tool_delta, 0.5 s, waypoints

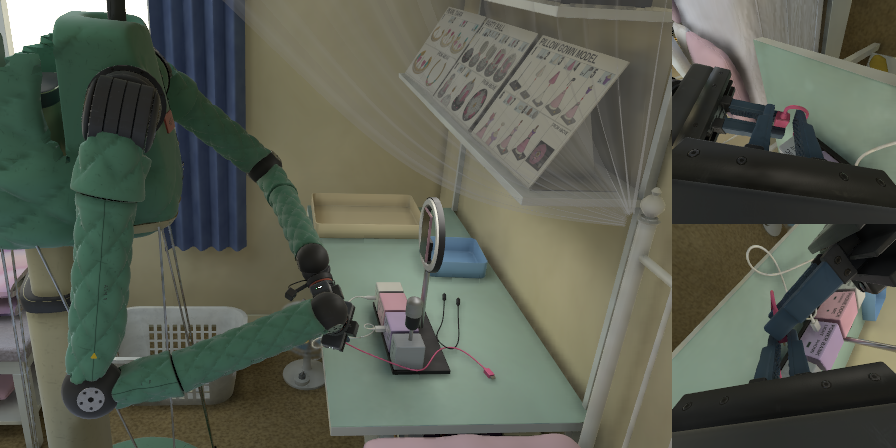R 70 862 1291, 25 71 66, 24 -71 66, 11. L 47 865 1305, 34 59 -73, 24 70 67, 25. Base. Camera 959, 2 40 92, 100 -5 0

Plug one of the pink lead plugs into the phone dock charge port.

R500500500500500500489 L500500500501500499475 B500500500
